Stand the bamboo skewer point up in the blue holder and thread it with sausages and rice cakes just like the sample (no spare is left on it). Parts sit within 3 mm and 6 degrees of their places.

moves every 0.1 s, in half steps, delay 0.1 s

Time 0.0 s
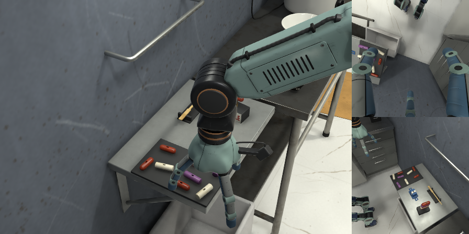C540 R511663387499600500435500424142t500418647i571541647m429541647e587562367

hold
B505498500
B517495500
B532491500
B544487500
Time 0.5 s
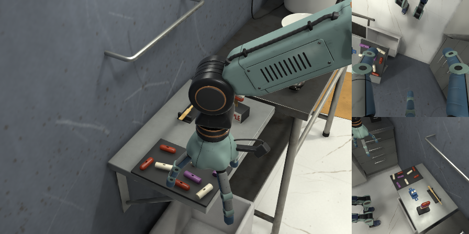C540 R507663392499600501435500424142t500418647i571541647m429541647e583562373

B546486500
B541488500
B527492500
B511496500
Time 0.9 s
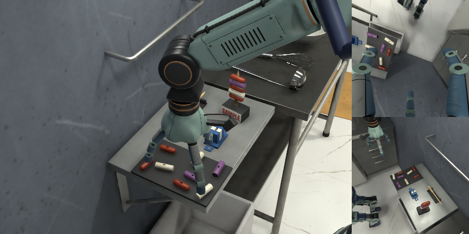C540 R497664408500600500435500424142t500418647i571541647m429541647e574562386

hold
hold
hold
hold
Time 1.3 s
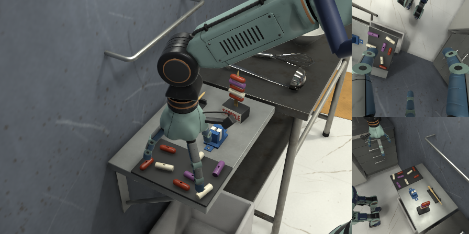C540 R497663408499600500435500424142t500418647i571541647m429541647e573562389

hold
hold
hold
hold
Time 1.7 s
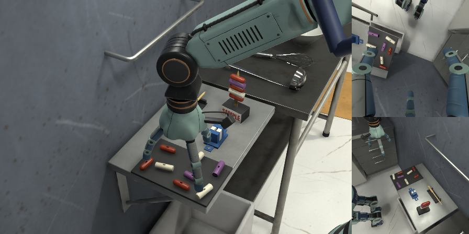C540 R497663408499600500435500424142t500418647i571541647m429541647e573562389

R500506513500514500500t500505500i495497500m505497500
R502512529499530502500t500512500i490494500m510494500
R504516544499546502500t500511500i490494500m510494500
R506520555497558501500t500509499i491495499m509495499
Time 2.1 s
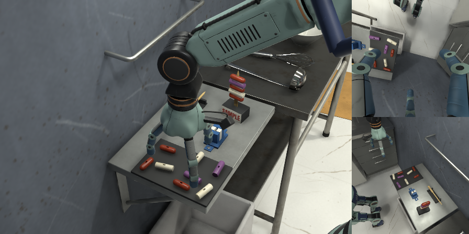C540 R497665413499600500424499435130t500427647i563536647m437536647e572563389

R506524560497564501500t500506500i491495500m509495500
R506524560499564502500t500505500i490495500m510495500
R506524560499564502500t500506500i490494500m510494500
R506524560499562502500t500507500i490494500m510494500
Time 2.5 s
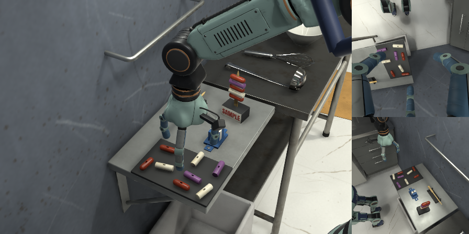C540 R499671427497600498401497484104t500436647i550529647m450529647e568565394

R506524560499564502500t500508500i490494500m510494500
R506524560499564502500t500508500i490494500m510494500
R506524560499564502500t500508500i490494500m510494500
R506524560499564502500t500509500i490494500m510494500
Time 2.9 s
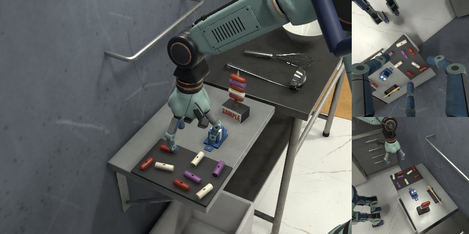C540 R500676439495600499404496527083t500445647i540523647m460523647e565567398

R506522560497564501500t500509500i489494500m511494500
R506522560497562503500t500511500i489494500m511494500
R506524560497564503500t500512500i489494500m511494500
R506524560499564502500t500512500i490494500m510494500
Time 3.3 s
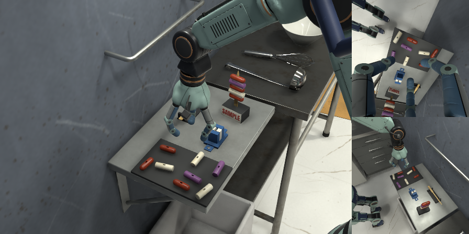C540 R501681454493600498433496574052t500459647i526515647m474515647e560571407

R506524560499562502500t500512500i495497500m505497500
R504524559497564503500t500513500i496498500m504498500
R504524559497564503500t500503499i496498498m504498498
R507524562497564503500t500509496i485492493m515492493
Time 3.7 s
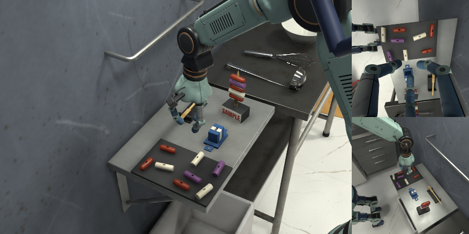C540 R503687467491600500475498597033t500473647i520512647m480512647e557576415

R505522562497564503500t500503499i496498499m504498499
R506522560497564503500t500512497i490494495m510494495
R506524560497562503500t500516494i485491491m515491491
R506524560497562503500t500498501i505502502m495502502
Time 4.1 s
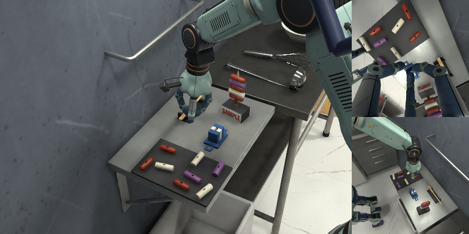C540 R504692481489599501524502597006t500484643i507504641m493504641e555581423

R506524560496564505500t500493504i513507506m487507506
R507524558496564505500m487509506
R506524560496564505500i507505503
R506522560496562505500
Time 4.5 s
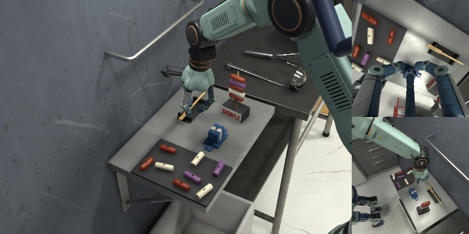C540 R505697494487599503567507574028t500477646i519511646m481511646e554588431

R504524559496562505500
R505524557496564505500
R506524560496564505500
R508524561495562506500
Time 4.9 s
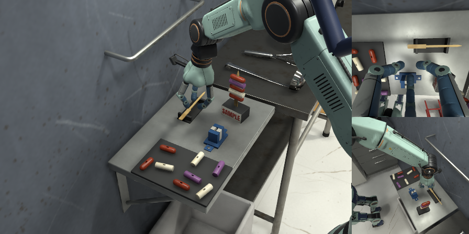C540 R506702506485599505591512539029t500477647i519511647m480511646e554594437

R506524560495564506500
R505524562495564506500
R504524559495564506500
R505524557495562506500
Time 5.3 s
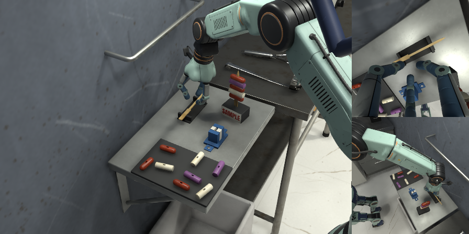C540 R508708521483598508597518486029t500477647i519511647m480511646e554606447

R506520555495556506500
R503518546496548505500
R504514530498534504500
R502508519501520503500
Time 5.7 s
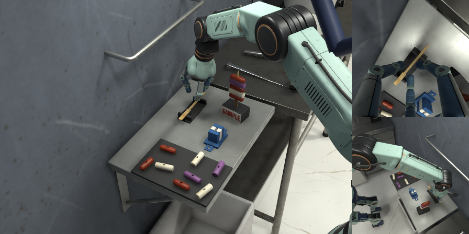C540 R509711530483598510586520454029t500477647i519511647m480511646e554614452

hold
R499500502500502500500
hold
hold
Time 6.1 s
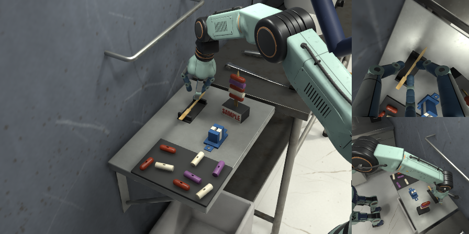C540 R509712532483598511583520448029t500477647i519511647m480511646e554616453

hold
R501512489496500494500
R498522479491500487500
R495530478489500482500
R495532482487500481500
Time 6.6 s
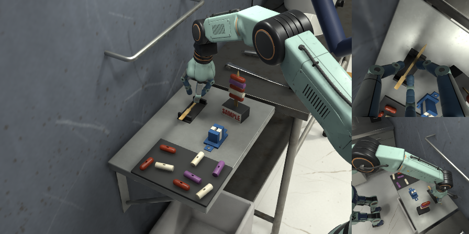C540 R509714529488599508584515448029t500477647i519511647m480511646e553618453

R498524490491502485500
R499512497495500491500
R498504499
R500504500499500497500
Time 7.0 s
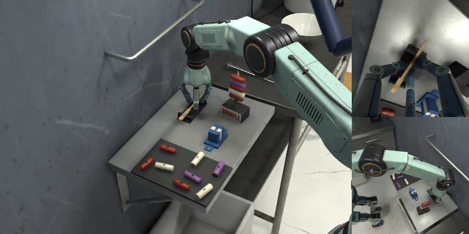C540 R509719527498600501585502447029t500477647i519511647m480511646e549627454

hold
hold
hold
hold
hold
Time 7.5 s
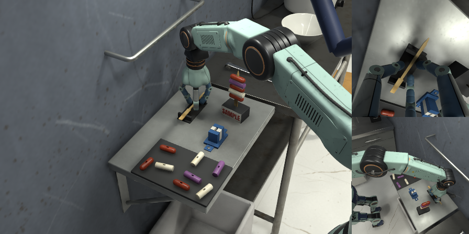C540 R509720527500600500585500447029t500477647i519511647m480511646e549629455

R497502497
R498504495t500505500i496497500m504498500
R499502497
Rt500505500i495497500m504498500
Rt500505500i495497500m504498500
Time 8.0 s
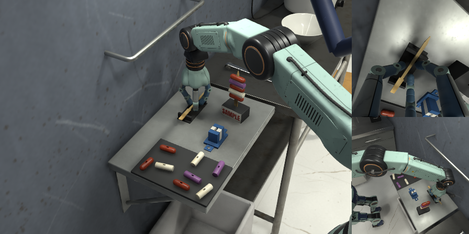C540 R508720526500600500585501447023t500481647i517510647m483510646e549628454

Rt500505500i495497500m504498500
Rt500505500i495497500m504497500
Rt500505500i495497500m504497500
Rt500501500i495497500m504497500
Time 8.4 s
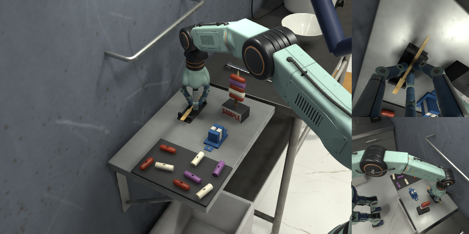C540 R508720526500600500585501447013t500486647i512507647m487508647e549628454

Rt500500499i499500499m504497500
Rm505497500
Ri501500499m505496499
Rm503497500
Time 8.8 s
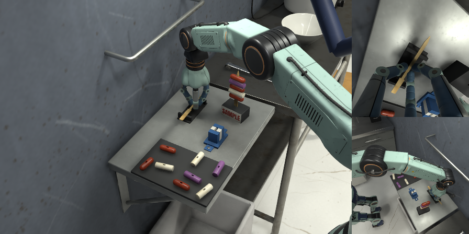C540 R508720526500600500585501447009t500486647i509506647m491506647e549628454

Rt500504499i496497498m503497498
Rm502498498
Ri496496498
Ri498497499
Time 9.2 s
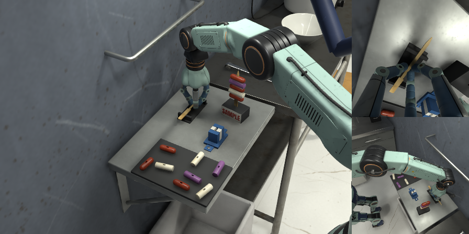C540 R508720526500600500585501447006t500486647i508506646m493505647e549628454

hold
hold
R500486496503496508500
R500472491505488518500
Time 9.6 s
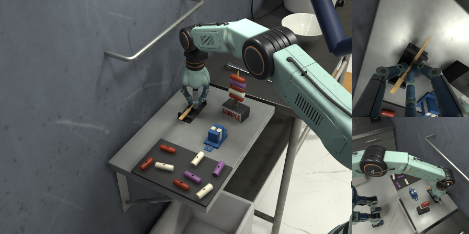C540 R508720526499600500585501447006t500486647i508505646m493505647e549626454

R502460481503472523500
R503458475502458525500
R501458474505454528500
R500460471507454532500t500504498i499497499m501497499
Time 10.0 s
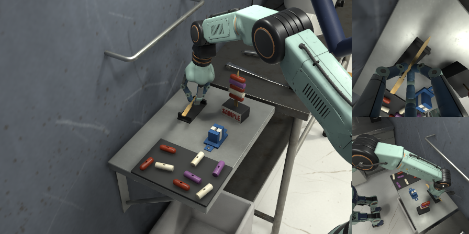C540 R508713523484599501592516465006t500486647i508505646m493505647e553614451

R502462472510458535500
R503466475512462536500i497498499m503497498
R504468476517466536500
R503470475522468539500
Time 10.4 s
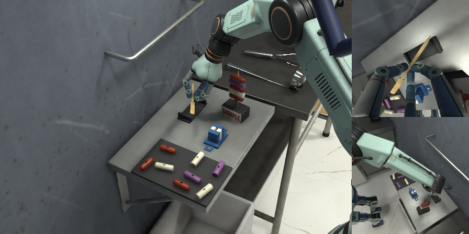C540 R507704516459591501591541497005t500486647i508505646m493505647e560601447

R504472476525472538500
R506474477527476537500
R505474474532480536500
R507476475534482535500
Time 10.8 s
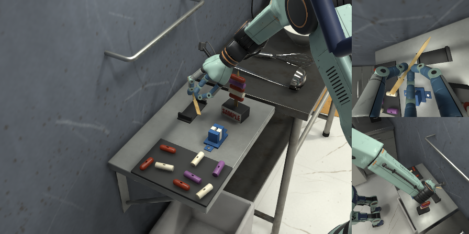C540 R508697511436576505575561525005t500486647i507505646m493505647e567593443

R509478476537486534500
R511480476540488533500
R512482475543490531500
R514484474544494529500
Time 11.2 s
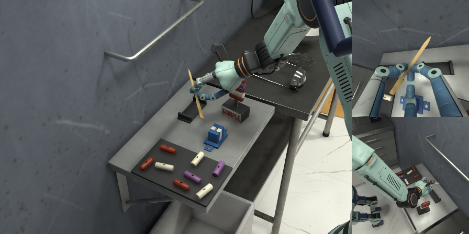C540 R510691505416552517552566554005t500486647i507505646m493505647e571590442

R518488471546498525500
R520492472549500522500i499497498
R524496471553502518500
R527498470553504513500
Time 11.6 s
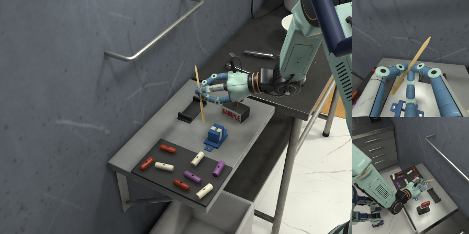C540 R514688499409528531541551576005t500486647i507505646m493505647e573592444

R527500469555506510500
R529504469555508505500
R526506472550508501500
R522506477544508500500
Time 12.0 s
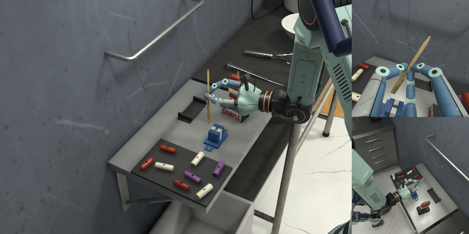C540 R520688493410509543544519588005t500486647i508505646m493505646e573598449

R516506483531506499500
R511504490518504499500
R504500495509502500500
hold
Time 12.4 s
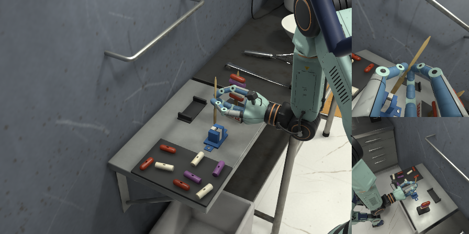C540 R523688490412501548548501588005t500486647i508505646m493505646e572601452

Ri498498499
hold
hold
hold
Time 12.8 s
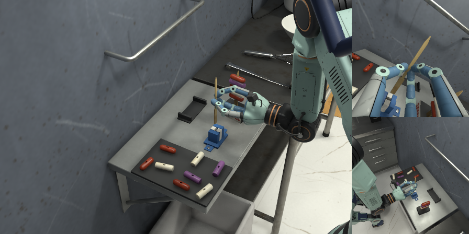C540 R523688489412501548548500588005t500486647i508505646m493505646e572601452

hold
R503506499499500502500
R505512498
R505514498
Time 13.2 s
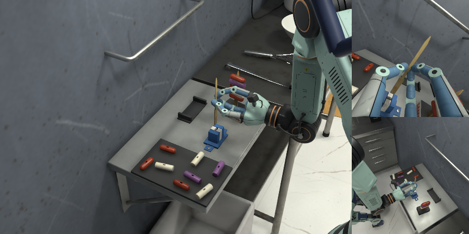C540 R524690489412500548548500588005t500486647i508505646m493505646e573603453

R505512498499500502500
R503512499
R502512501
R502512501
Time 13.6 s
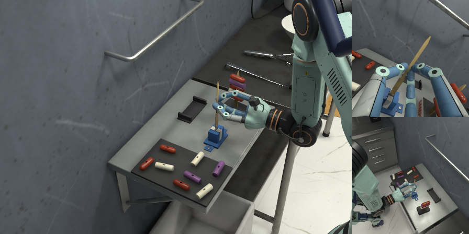C540 R524692489412500548548501588005t500486647i508505646m493505646e573606455

R500512500
R500512500
R500510500
R500506500
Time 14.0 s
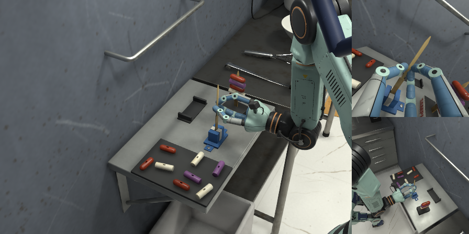C540 R524695489412500548548501588005t500486647i508505646m493505646e572608456

hold
hold
hold
R500512500
R500524500
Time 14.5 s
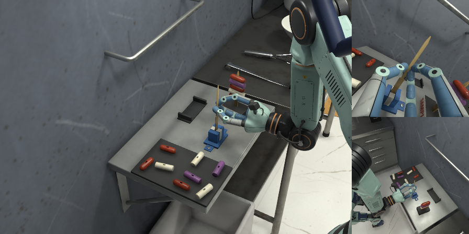C540 R524695489412500548548501588005t500486647i508505646m493505646e572609456

R500528500
R500526500
R500524500
R500520500
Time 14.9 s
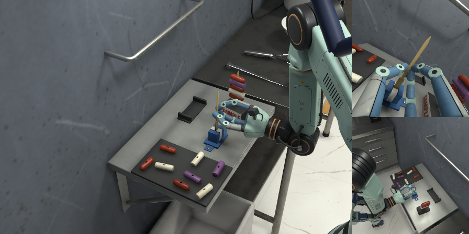C540 R524701489412499548548501588005t500486647i508505646m493505646e572614459

R500512500t500501499i501500500m499499499
R500504500t500496499i506503500m493503500
Rt500493500i510505501m489505501
Ri510505501m489505501
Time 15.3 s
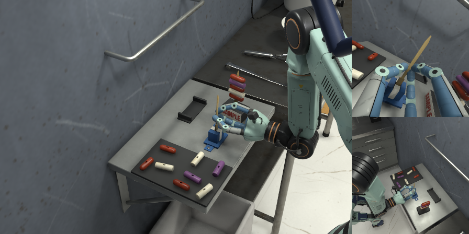C540 R524704489412499548548501588011t500484646i510507646m490506646e572617460

hold
Ri503501500
hold
hold
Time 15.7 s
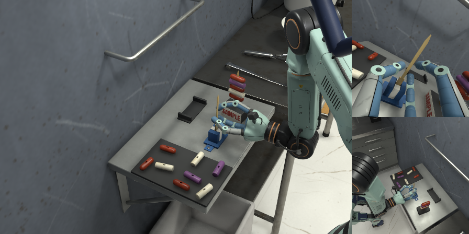C540 R524704489412500548548501588026t500479647i519511647m482511647e572617460

hold
hold
hold
R520494489
